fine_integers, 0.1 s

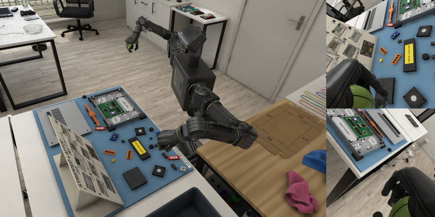R 303 -477 207, 0 0 -100, 76 64 0, 17, tips 17 24 107, 17 70 108, 7 43 74, -10 40 66, -21 39 59. L 298 484 213, 0 0 -100, -77 64 0, 0, tips 13 -43 123, 18 -53 126, 6 -44 68, -10 -41 61, -22 -40 55. Base. Camera 520 1072 954, -23 -74 -64, -97 25 7
30274,-47731,20700,13243,28484,36,1702,1698,2444,10662,1692,6952,10771,653,4341,7440,-965,3996,6550,-2142,3918,5927,29793,48420,21254,13360,-28407,-57,0,1309,-4253,12330,1810,-5317,12557,619,-4375,6778,-969,-4135,6054,-2168,-4043,5497,0,0,0

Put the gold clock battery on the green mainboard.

30243,-47731,20700,13251,28479,44,1765,1664,2422,10721,1769,6895,10783,654,4330,7364,-968,3997,6492,-2076,3926,5857,29782,48406,21262,13353,-28393,-51,0,1409,-4353,12230,1809,-5417,12557,620,-4375,6789,-981,-4127,5975,-2140,-4045,5502,1,0,3
